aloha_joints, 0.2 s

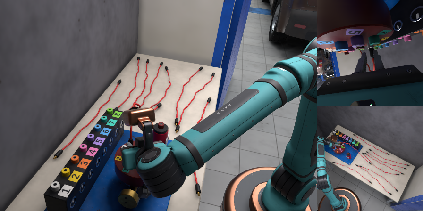R joints -38 11 101 -60 91 115, 687 241 152, 38 -81 -45, 90 43 0, 21. Base. Camera 600 834 704, 4 -83 -56, -99 -10 7
[-0.661, 0.187, 1.758, -1.056, 1.582, 2.005, 0.19, 0.000, 0.000, 0.000]

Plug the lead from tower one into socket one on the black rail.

[-0.675, 0.138, 1.778, -0.994, 1.631, 2.017, 0.19, 0.000, 0.000, 0.000]
